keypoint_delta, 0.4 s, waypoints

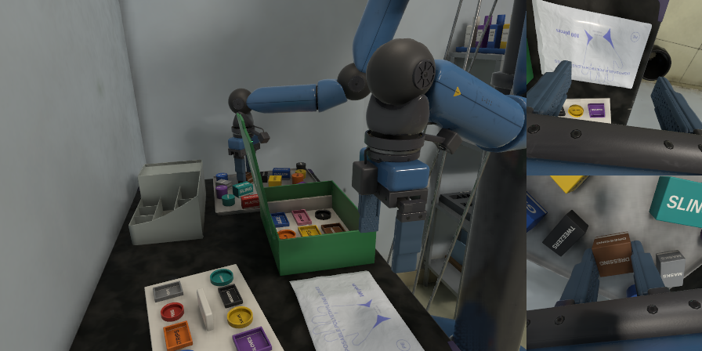R -72 399 1073, 0 100 0, -57 0 -82, 39. L 153 272 445, -1 100 -1, 15 -1 -99, 94. Base. Camera 432, -2 35 94, 100 5 0

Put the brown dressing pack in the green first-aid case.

R514446480492500498507500500 L500500500 B500500500
